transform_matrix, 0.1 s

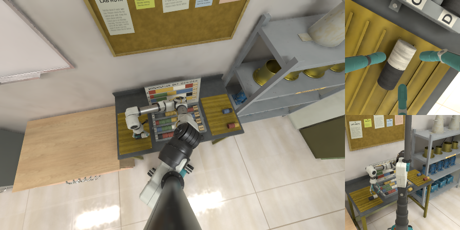R 365 -140 94, -1 0 -100, -68 74 1, 60, tips 0 -36 199, 32 18 200, -32 18 200. Base. Head -57 68. Camera 7 -56 1182, 20 -31 -93, -84 -55 0
matrix: -0.736 -0.677 -0.014 0.365 -0.677 0.736 0.000 -0.140 0.010 0.009 -1.000 0.094; gripper: 0.060; thumb: 0.000 -0.036 0.199; index: 0.032 0.018 0.200; middle: -0.032 0.018 0.200
base: 0.000 0.000 0.000
head: -0.992 1.185

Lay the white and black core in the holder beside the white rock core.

matrix: -0.712 -0.702 -0.004 0.380 -0.702 0.712 -0.001 -0.115 0.003 0.002 -1.000 0.087; index: 0.033 0.019 0.200
